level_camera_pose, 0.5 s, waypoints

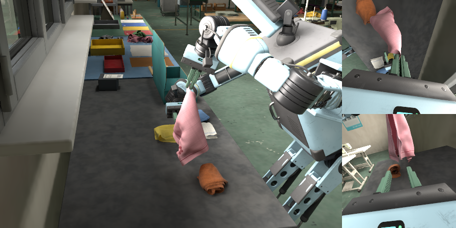R 62 561 1216, 17 17 -97, -98 0 -17, 42. L 69 366 1099, -30 93 21, -93 -34 14, 3. Base. Camera 710, 1 40 92, 100 -2 0
R516640554517517403402500483042 L517592525470593521407466514003 B500500500

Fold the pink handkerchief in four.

R517640543533511406406500467042 L517592525470593521407466514000
